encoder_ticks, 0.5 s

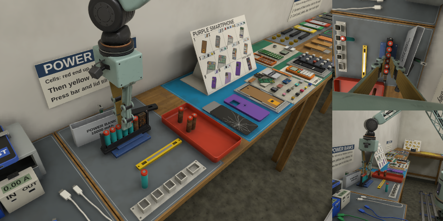R joints -32 44 86 0 50 122, 767 464 97, 0 1 -100, 100 -1 0, 16. Torso joints 155. Camera 249 767 597, 58 -54 -61, -67 -74 3
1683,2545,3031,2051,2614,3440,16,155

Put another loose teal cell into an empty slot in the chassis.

1683,2546,3031,2052,2614,3440,35,155
